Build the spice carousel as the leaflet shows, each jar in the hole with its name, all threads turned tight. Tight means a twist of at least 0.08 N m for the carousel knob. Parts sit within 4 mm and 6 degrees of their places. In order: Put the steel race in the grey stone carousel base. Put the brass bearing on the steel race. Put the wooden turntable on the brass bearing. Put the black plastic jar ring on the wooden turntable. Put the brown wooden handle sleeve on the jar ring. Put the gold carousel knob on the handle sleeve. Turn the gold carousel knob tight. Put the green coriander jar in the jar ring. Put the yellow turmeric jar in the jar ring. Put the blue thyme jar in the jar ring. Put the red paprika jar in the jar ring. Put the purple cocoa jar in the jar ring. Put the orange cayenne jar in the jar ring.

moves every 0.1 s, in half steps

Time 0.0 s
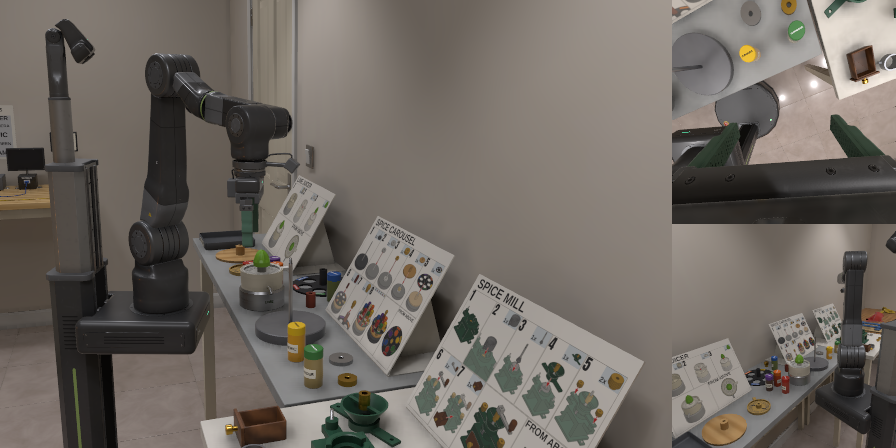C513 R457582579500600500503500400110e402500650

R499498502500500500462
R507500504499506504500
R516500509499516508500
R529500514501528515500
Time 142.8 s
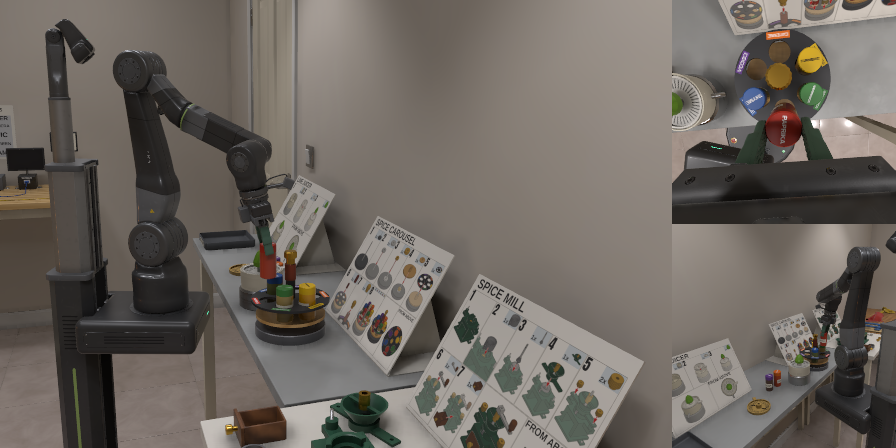C513 R459604636520598507533500406040e377498667

R499500504
hold
hold
hold
R500522500
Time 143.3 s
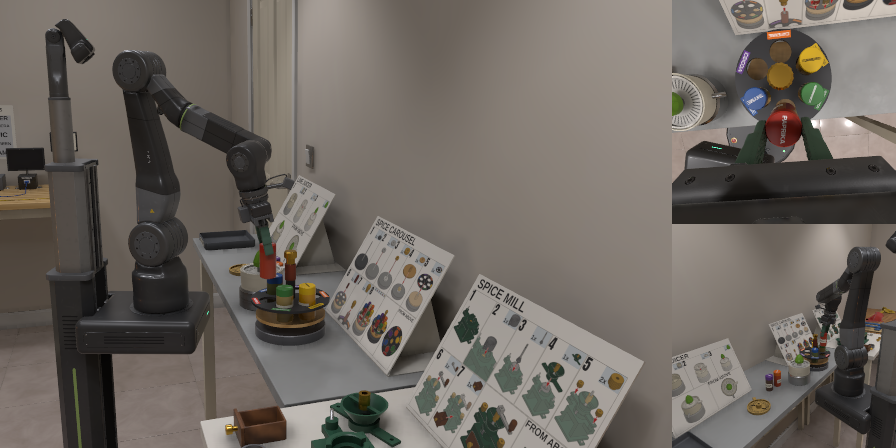C513 R459604637520598507533500406040e377498667

R498546499
R501558498
R500556500
R499546502
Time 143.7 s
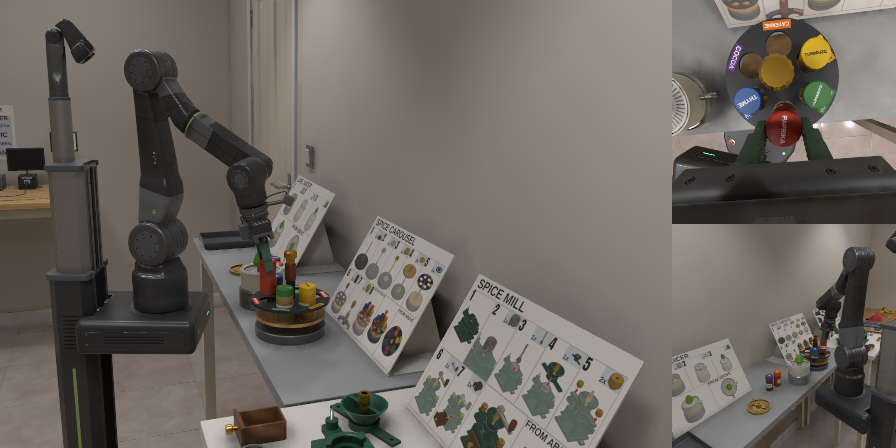C513 R459615636520598507533500406040e386498665

R497536501
R498538499
R500542500
R500536500
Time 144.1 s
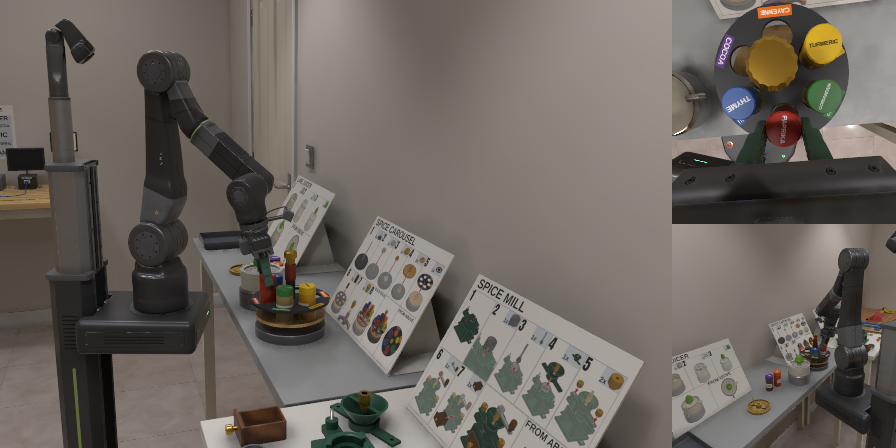C513 R459625636520598507533500406040e394498663

R497522501
R497510501
hold
hold
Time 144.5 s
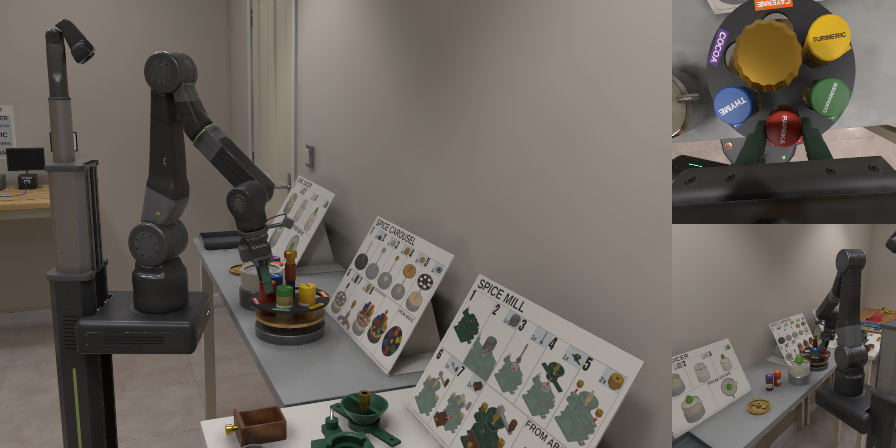C513 R459629636520598507533500406040e398499662

hold
R500500500500500500510
R500500500500500500509
hold
hold
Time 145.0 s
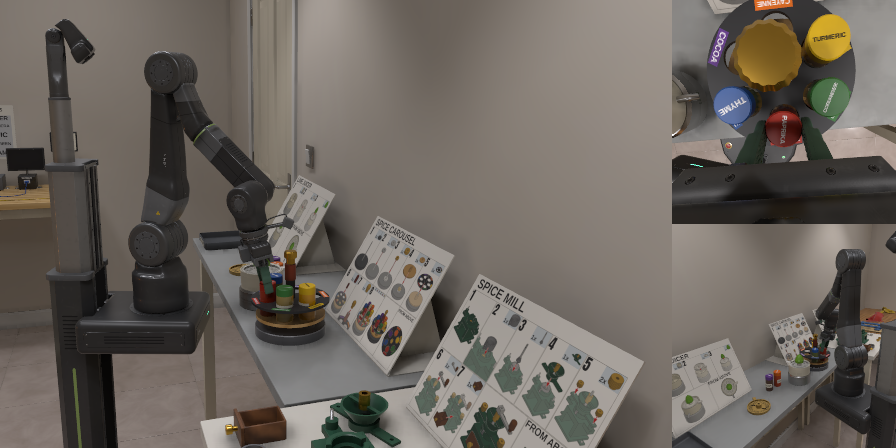C513 R459629636520598507533500406041e398499662

hold
hold
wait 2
R499480504
R499462510499496502500
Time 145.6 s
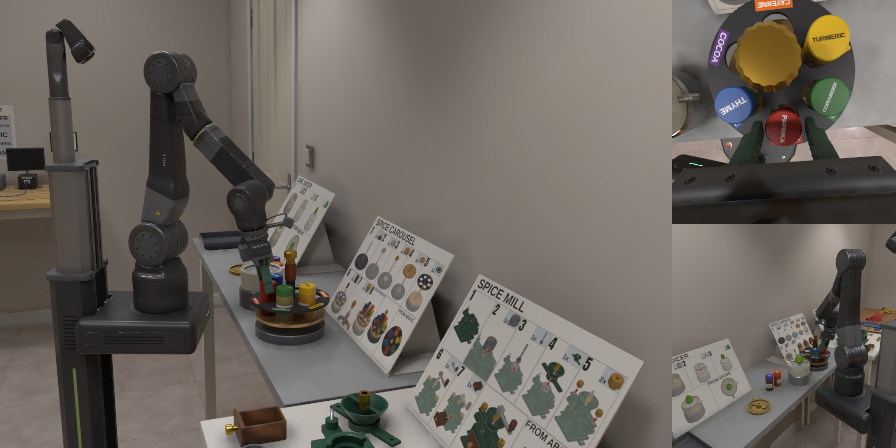C513 R459628636520598507533501406049e396498662

R497456537497490501500
R496458566497482503500
R491460592498474506500
R492462604498468506507
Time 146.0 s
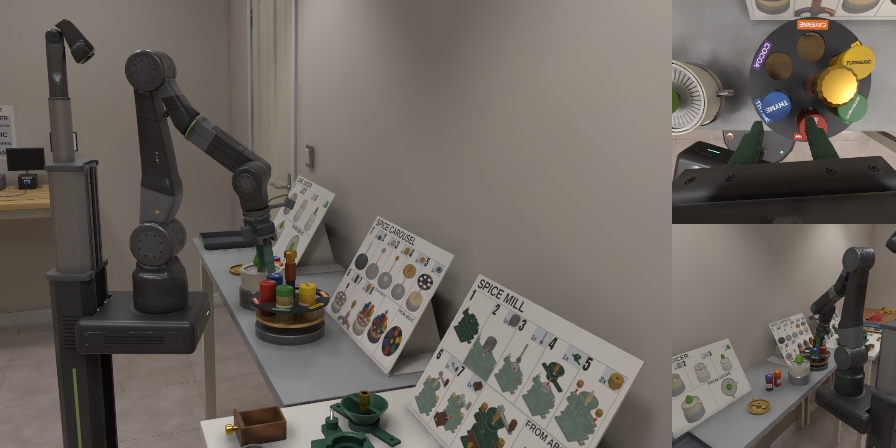C513 R458618650516598507545499411049e383498665

R491468613498466506500
R492472615498466506500
R494478616498466506500
R492486617498466506500
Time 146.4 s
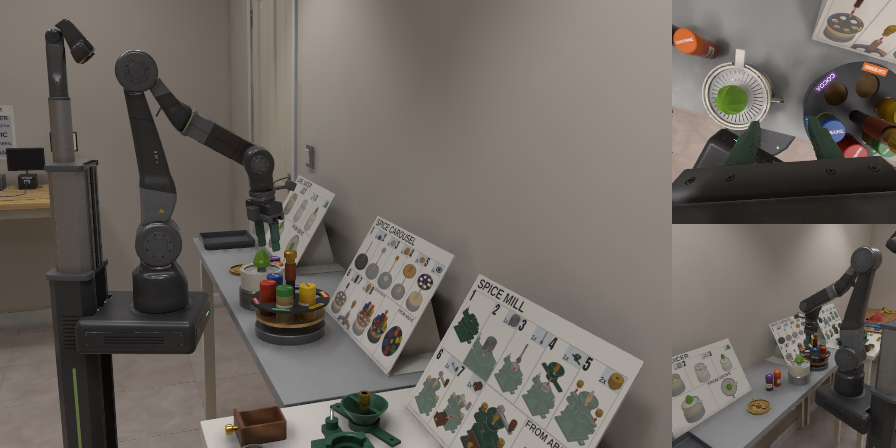C513 R456611675510599508566499425056e377498663

R492496617496466505500
R492506617496466505500
R492520615498466506500
R493530613498466506500
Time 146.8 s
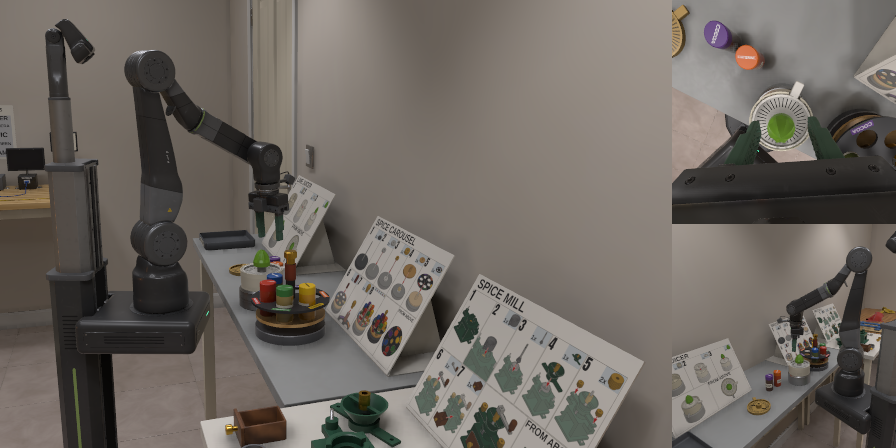C513 R455612700505600505583499445056e386498666

R494540611496468505500
R493548607497468503500
R492556603497470503500
R492558596497472503500
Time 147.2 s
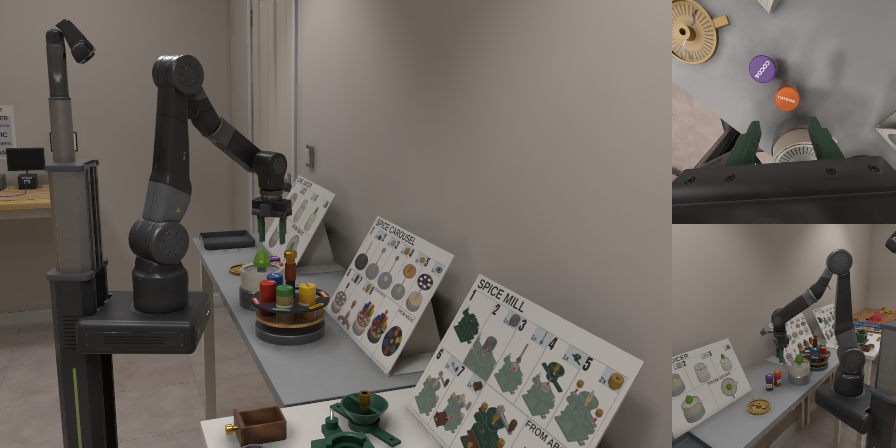C513 R453622724501600502594500466056e399500683

R495552580497476501500
R497542560497480501500
R498528539500488500500
R498516520502494501500
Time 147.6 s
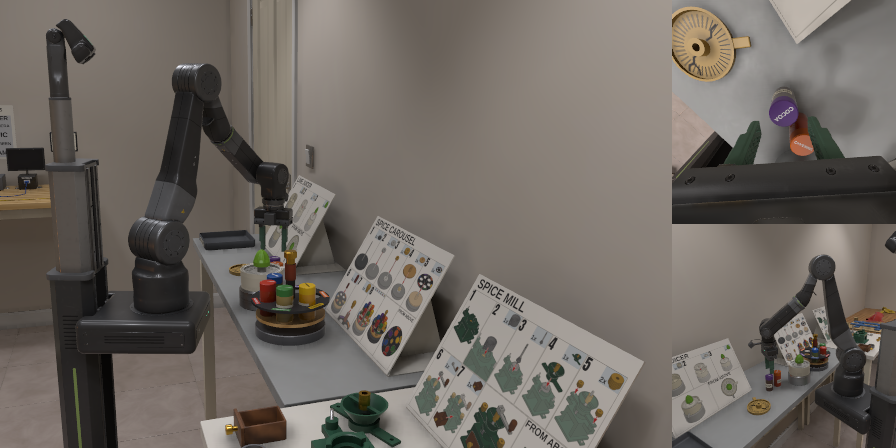C513 R452632739500600499598500481056e406505697

R498506506
hold
R500498500500500500500
hold
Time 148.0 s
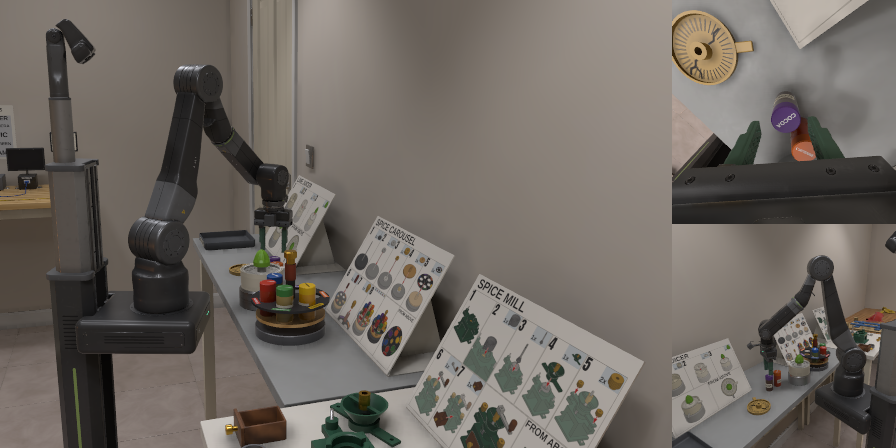C513 R452633740499600500598500482056e406505698

hold
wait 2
R499500496
R500498494
R499498496
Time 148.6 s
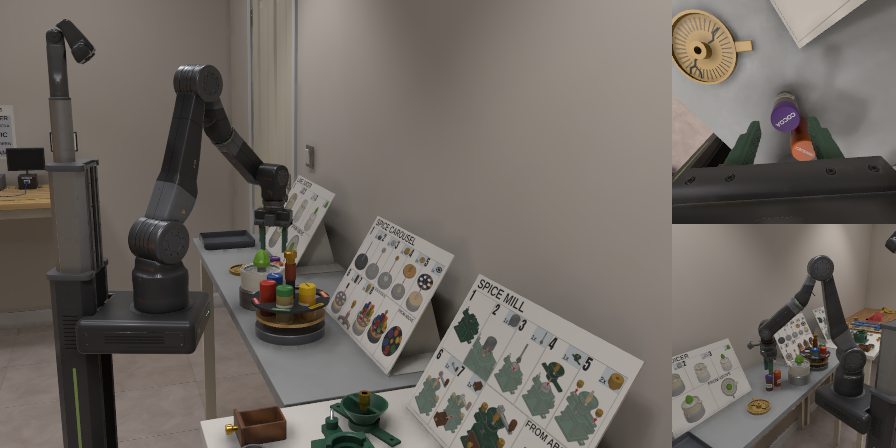C513 R452632739499600500598500482056e406505698

hold
hold
R501516498
R502532501
R504538501
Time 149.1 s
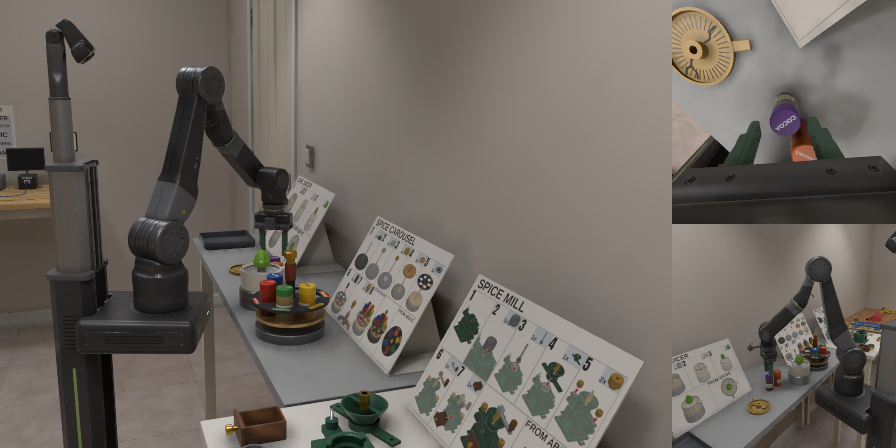C513 R453636739499600500598500482056e408507701

R503534499501500498500
R501524498
R499514497
hold
